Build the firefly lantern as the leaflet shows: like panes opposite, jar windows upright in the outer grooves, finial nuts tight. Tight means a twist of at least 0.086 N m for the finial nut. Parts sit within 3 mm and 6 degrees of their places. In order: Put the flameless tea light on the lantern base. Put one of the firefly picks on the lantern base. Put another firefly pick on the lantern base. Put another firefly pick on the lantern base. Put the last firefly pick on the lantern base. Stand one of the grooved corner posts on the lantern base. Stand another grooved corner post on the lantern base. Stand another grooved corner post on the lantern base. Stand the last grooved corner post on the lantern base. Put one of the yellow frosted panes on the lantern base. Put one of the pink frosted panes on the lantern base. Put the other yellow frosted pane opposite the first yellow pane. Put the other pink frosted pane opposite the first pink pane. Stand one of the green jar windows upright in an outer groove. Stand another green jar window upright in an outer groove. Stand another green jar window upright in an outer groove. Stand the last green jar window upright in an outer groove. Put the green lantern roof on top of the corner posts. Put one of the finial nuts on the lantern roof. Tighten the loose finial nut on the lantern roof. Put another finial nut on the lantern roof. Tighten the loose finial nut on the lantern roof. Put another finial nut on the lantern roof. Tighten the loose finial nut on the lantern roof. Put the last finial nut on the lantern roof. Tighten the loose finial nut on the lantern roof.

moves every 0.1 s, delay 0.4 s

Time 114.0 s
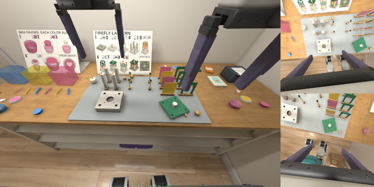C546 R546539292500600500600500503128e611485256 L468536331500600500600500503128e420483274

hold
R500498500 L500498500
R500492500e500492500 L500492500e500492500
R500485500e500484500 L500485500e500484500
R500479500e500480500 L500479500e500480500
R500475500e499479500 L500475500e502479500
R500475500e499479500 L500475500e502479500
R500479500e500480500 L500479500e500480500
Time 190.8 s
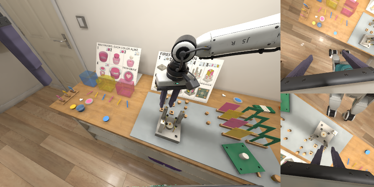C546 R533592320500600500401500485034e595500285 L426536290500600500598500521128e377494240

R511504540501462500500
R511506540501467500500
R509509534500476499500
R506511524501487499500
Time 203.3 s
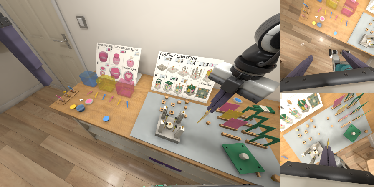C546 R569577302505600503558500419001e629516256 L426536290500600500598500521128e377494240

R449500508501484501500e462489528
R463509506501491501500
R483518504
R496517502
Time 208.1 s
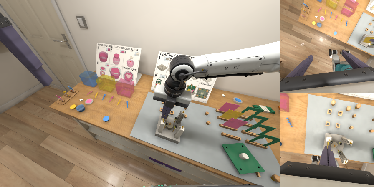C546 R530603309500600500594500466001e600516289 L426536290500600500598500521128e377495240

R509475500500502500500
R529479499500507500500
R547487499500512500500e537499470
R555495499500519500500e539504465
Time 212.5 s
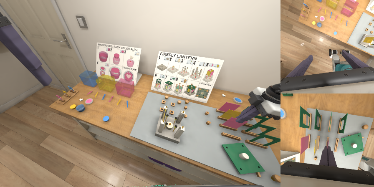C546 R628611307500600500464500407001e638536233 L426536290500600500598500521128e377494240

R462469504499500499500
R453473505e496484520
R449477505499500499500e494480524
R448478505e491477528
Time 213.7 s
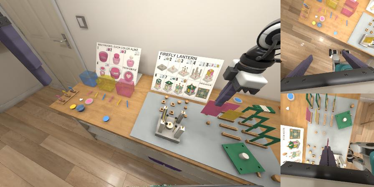C546 R583580312504600499465501406001e630518256 L426536290500600500598500521128e377494240

R452494504e466486525
R461505504e472493521
R478514503
R493518501
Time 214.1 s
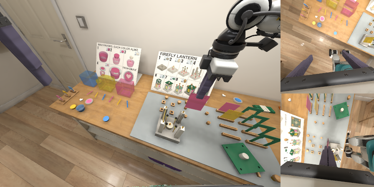C546 R560571314506600498465500406001e616506271 L426536290500600500598500521128e377494240

R500512500
R501504500500500500500
hold
hold
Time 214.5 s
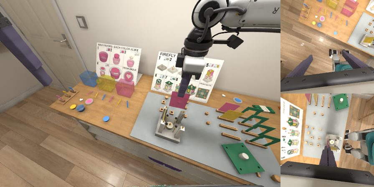C546 R543572316507600498466500406001e604502280 L426537290500600500598500521128e377495240

hold
hold
hold
hold
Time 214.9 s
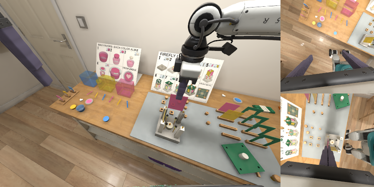C546 R543575316507600498465500406001e604503281 L426537290500600500598500521128e377495240

hold
R500501500
R500503500
R500505500
R500505501
R500504501
hold
R499501500
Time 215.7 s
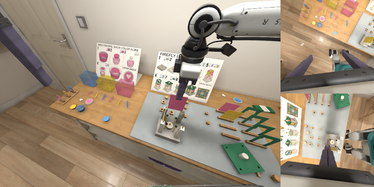C546 R543576316507600498466500406001e604504281 L426537290500600500598500521128e377495240

R498502500
R499503501
R500504500
R500504500500500501500
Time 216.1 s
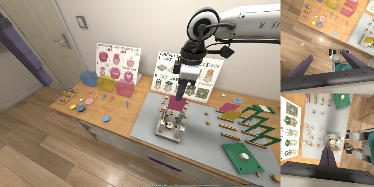C546 R543578316507600498465500406001e604504281 L426537290500600500598500521128e377495240

R502504499501500503500
R502503499
hold
R500500500
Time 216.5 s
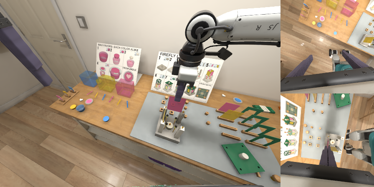C546 R542579316507600498466500406001e604505282 L426537290500600500598500521128e377495240

hold
hold
R503510499501500503500
R504521499502500505500
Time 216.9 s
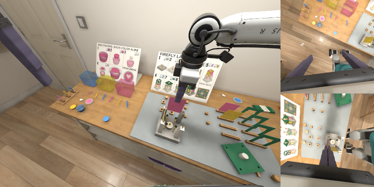C546 R543580316504600499466500406001e606506281 L426537290500600500598500521128e377495240

R503528499
R501530500500500501500
R499531500e498509505
R500529500
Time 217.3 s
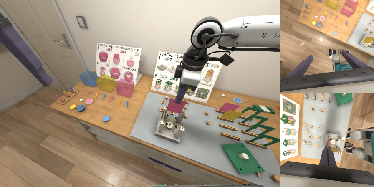C546 R544583316501600500466500406001e607507280 L426537290500600500598500521128e377495240

R500523500
R500517500
R500509500
hold
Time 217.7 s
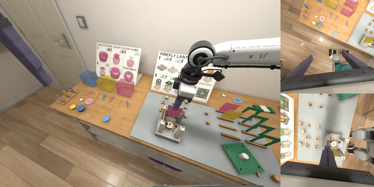C546 R544597315500600500466500406001e609513281 L426537290500600500598500521128e377495240

hold
R500501500500500500517
hold
hold
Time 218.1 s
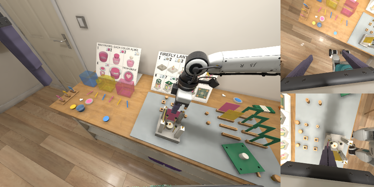C546 R544602315500600500465500406001e609516282 L426536290500600500598500521128e377495240

hold
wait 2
R500492500
R500479500
R513474501
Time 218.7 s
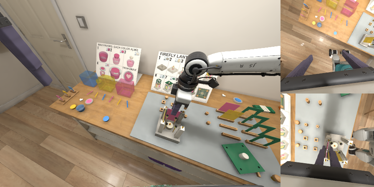C546 R544603315500600500466500406018e609516282 L426536290500600500598500521128e377495240

R534480502
R550491503
R556500503e531509467
R557504503
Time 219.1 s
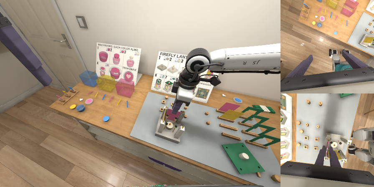C546 R544598315500600500466500406018e609514281 L426536290500600500598500521128e377495240

R557504503
R558505503
R557505503
R557505503
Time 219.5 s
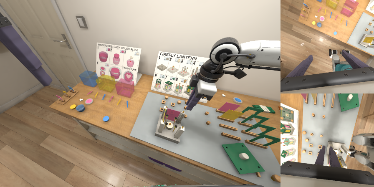C546 R563593316499600500466500406018e621516269 L426536290500600500598500521128e377495240

R557505504
R557505504e507505482
R557505503
R554505503
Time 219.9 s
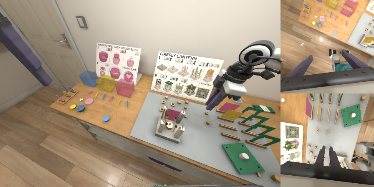C546 R589595318499600500466500406018e631523255 L426536290500600500598500521128e377495240

R548508503
R537511503
R523514502
R511513501
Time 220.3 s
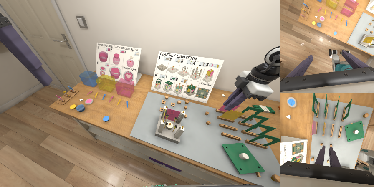C546 R615598319499600500466500406018e635527246 L426536290500600500598500521128e377495240

R504506501
hold
hold
hold
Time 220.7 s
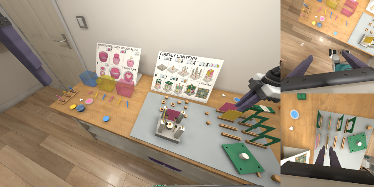C546 R631603320499600500466500406018e635529245 L426536290500600500598500521128e377495240

hold
hold
R500508500
R501515499
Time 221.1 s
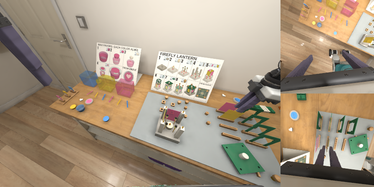C546 R632604320500600500466500406018e635530245 L426536290500600500598500521128e377495240

R501516499500499500500
R501513500
R500507501
hold
hold
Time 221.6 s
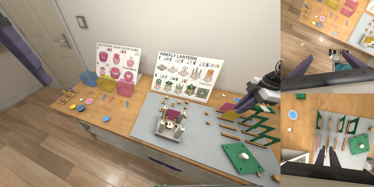C546 R633607320500600500466500406018e635530245 L426536290500600500598500521128e377495240

hold
R500500500500500500482
hold
hold
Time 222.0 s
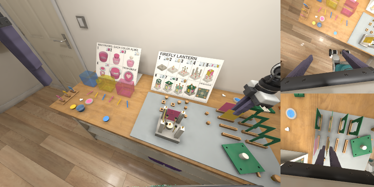C546 R633611320500600500466500406018e635531246 L426536290500600500598500521128e377495240

hold
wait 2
R500494500
R500484500
R494475498
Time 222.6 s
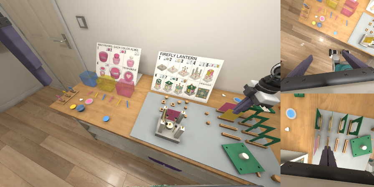C546 R633611320500600500466500406001e635531246 L426536290500600500598500521128e377495240

R483470496500498500500
R470469493500492499500
R459473490499484499500
R453477488499477499500
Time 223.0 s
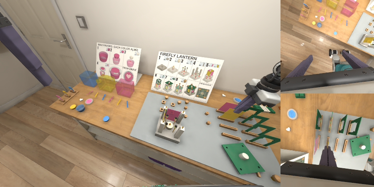C546 R633608320500600500466500406001e635530245 L426536290500600500598500521128e377495240

R450479488499471499500e498490504
R449480488499468499500e496486509
R449480488499465499500
R449481488499463500500
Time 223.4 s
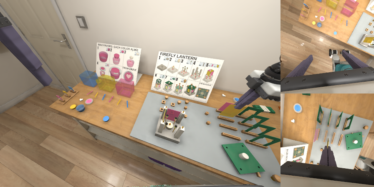C546 R620595317501600500479501402001e636529243 L426536290500600500598500521128e377495240

R449481488500463500500
R449481488500464499500
R448480488500465499500e486478522
R448481489500467500500e483475522
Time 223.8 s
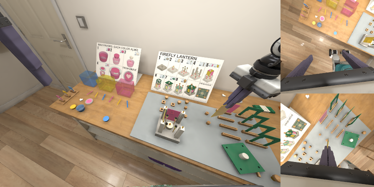C546 R598585312504600501527500404001e634524247 L426536290500600500598500521128e377494240

R448482489500471500500
R451486489500477501500
R455493490500484501500
R467503493500491501500
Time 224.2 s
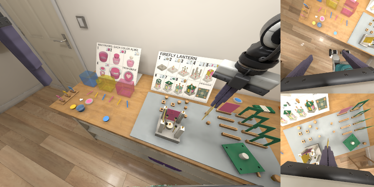C546 R575577306505600504574499432001e629516255 L426536290500600500598500521128e377494240

R484513496
R496514499
R500507500
hold
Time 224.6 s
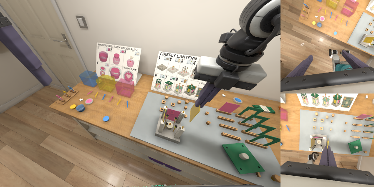C546 R554571302504600506593499463001e620507266 L426536290500600500598500521128e377494240

hold
hold
hold
hold
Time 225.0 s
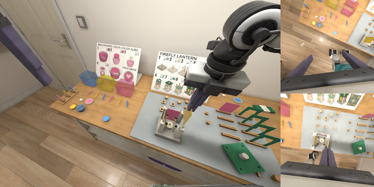C546 R550575301503600506594500465001e618508269 L426536290500600500598500521128e377494240

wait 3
R500501500
R500503500
R500505500e500498499
R500505500
R499504499
hold
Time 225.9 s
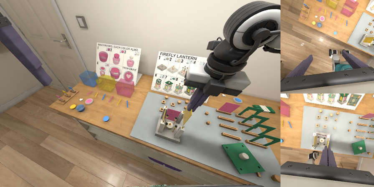C546 R550575301502600506594500465001e618508269 L426536290500600500598500521128e377494240

R500502499
R500502499
R499502499
R499503499
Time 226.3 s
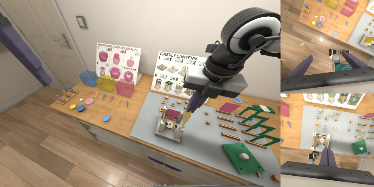C546 R550577301502600506594500465001e618508269 L426536290500600500598500521128e377494240

R500504500
R501504502498500501500
R501504503
R501502502
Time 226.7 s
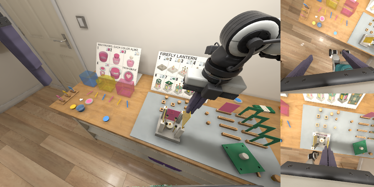C546 R549578300502600506594500465001e618508269 L426536290500600500598500521128e377494240

hold
hold
R501510501497499501500
R501521503495499502500
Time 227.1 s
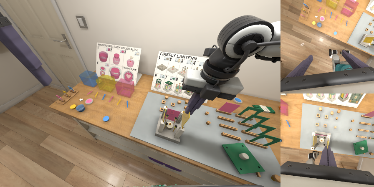C546 R550580301501600504594500465001e618509270 L426536290500600500598500521128e377494240

R501528502496500501500
R500530501
R500530500
R500529500e500508504
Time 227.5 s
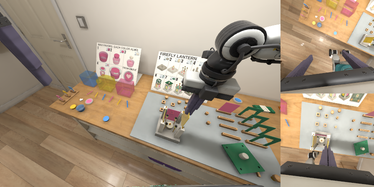C546 R550583301501600501594500466001e618510270 L426536290500600500598500521128e377494240

R500523500
R500516500
R500509499
hold
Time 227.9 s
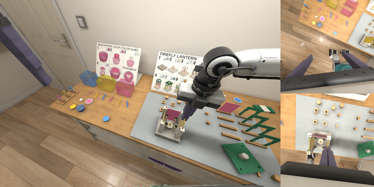C546 R550596302500600499594499466001e618516273 L426536290500600500598500521128e377494240

hold
R500500500
R500500500500500500517
hold
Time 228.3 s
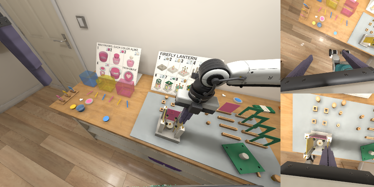C546 R550602302500600499594500466001e618518274 L426536290500600500598500521128e377495240

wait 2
R500498500
R501486501
R506474503500501500500
R525477509500507500500
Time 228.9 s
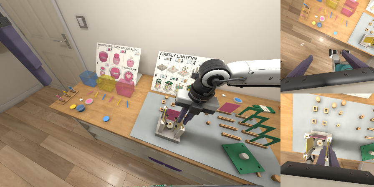C546 R550602302500600500594500466018e618518274 L426536290500600500598500521128e377494240

R545486516500514500500
R554495519500521500500e522507469
R556500521500528500500
R556502521500533499500
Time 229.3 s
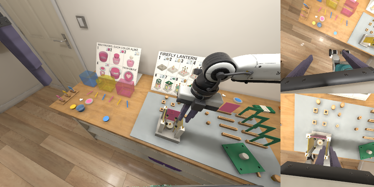C546 R551596302500600500594500465018e619516272 L426536290500600500598500521128e377494240

R556503520500536499500
R556503520500538499500
R556503521500539499500
R556503521500539499500
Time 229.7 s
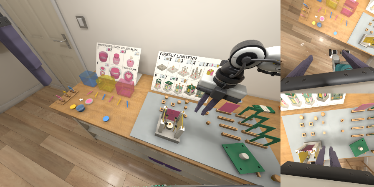C546 R573593310499600500579501438018e629520259 L426536290500600500598500521128e377495240

R556504521500537499500e500499500
R556504521501534498500
R555505521501530498500
R550511519500523499500
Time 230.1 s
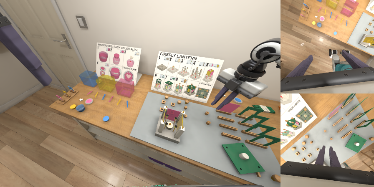C546 R598594319499600499532500405018e632525252 L426536290500600500598500521128e377495240

R542515517501516499500
R529518512501508498500
R515517507
R505511504
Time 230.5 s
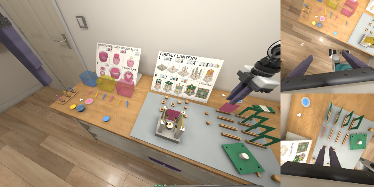C546 R623596328499600499480499402018e632525253 L426536290500600500598500521128e377495240

R501504502
hold
hold
hold
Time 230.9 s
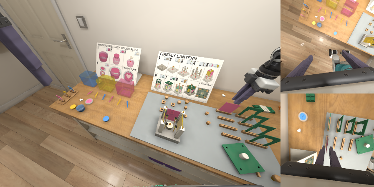C546 R637603332499600499465499406018e630527258 L426536290500600500598500521128e377495240

hold
R501507500
R502515500
R501516500
R500513500
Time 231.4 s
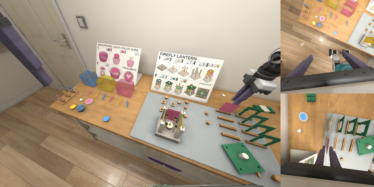C546 R637604333500600500466500406018e630527259 L426536290500600500598500521128e377495240

R500507500
R500502500
hold
hold
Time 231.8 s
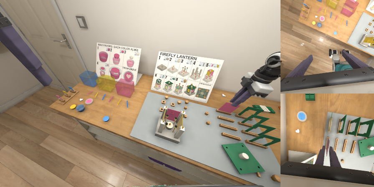C546 R638609333500600500466500406018e630528259 L426536290500600500598500521128e377495240

R500500500500500500482
hold
hold
hold
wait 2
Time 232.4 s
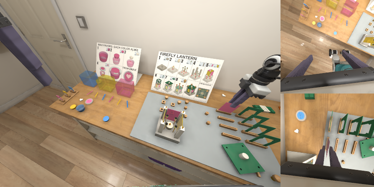C546 R638611333500600500466500406018e630529259 L426536290500600500598500521128e377495240

R500494500
R500484500
R497473499e501490495
R490464497e502488492
